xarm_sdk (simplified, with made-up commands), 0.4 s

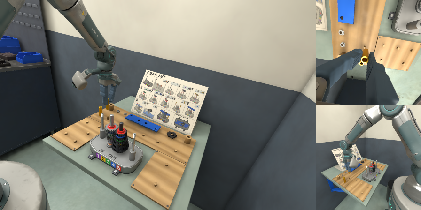R 575 -110 122, 0 -1 -100, -88 48 -1, 17. Base. Camera -104 -390 503, 89 0 -45, 8 -98 16
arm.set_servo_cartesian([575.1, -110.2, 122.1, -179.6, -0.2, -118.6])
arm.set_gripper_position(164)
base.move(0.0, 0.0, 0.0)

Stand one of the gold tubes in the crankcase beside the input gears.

arm.set_servo_cartesian([501.6, -130.4, 188.4, -180.1, -0.3, -115.6])
arm.set_gripper_position(87)
